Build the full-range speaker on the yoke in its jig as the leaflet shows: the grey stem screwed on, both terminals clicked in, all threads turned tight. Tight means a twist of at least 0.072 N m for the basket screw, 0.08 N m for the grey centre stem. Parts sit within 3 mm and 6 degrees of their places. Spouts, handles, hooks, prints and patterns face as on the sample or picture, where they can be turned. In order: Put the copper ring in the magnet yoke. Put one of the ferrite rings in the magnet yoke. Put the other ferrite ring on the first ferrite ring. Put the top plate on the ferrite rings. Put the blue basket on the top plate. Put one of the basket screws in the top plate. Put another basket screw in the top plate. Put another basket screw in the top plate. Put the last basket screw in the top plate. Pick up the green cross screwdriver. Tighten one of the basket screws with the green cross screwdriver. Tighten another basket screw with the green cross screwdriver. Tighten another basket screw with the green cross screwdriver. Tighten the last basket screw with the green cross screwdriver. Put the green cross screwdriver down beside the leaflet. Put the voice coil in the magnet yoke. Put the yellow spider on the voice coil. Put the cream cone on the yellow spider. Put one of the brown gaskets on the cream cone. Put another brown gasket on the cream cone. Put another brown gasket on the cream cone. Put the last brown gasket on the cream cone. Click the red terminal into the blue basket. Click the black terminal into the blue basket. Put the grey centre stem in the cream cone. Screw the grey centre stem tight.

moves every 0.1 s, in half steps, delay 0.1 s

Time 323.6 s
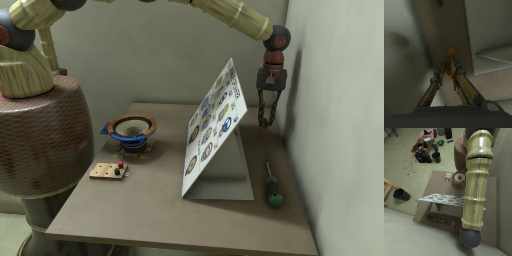C529 R567613470500600500403500526018e468504471

R491380496
R489380496
R485380495
R481382494
R475382491
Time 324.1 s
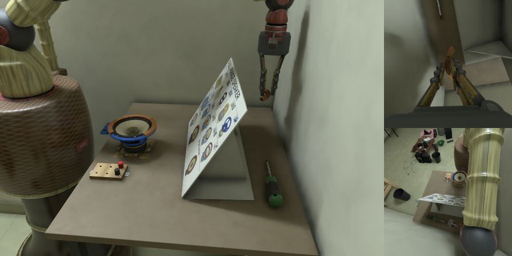C529 R565584470500600500403500526018e462488471

R469384490
R459388488
R450394484500504500500
R433412479500526500500
R415434474502550502500
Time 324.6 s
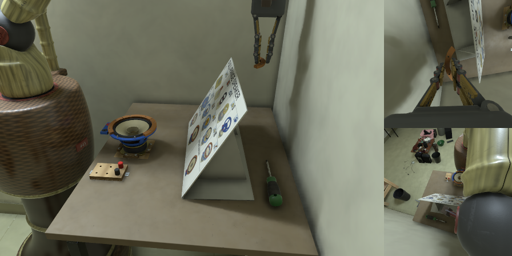C529 R555557466501600500405501532018e449470469

R400470471502554502500
R392498467500548502500
R389516464500542502500
R388518466500540502500
R388518466500538502500
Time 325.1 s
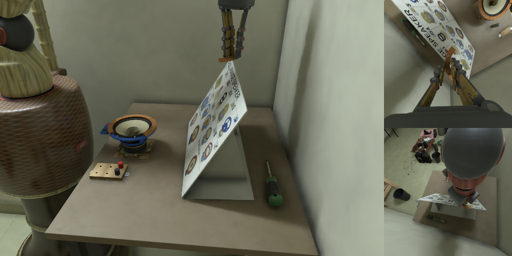C529 R528556459500600500426500568018e428453466

R389518464500538502500
R391518465500538502500
R391518465500538502500
R390518467500538502500
R388518466502538500500
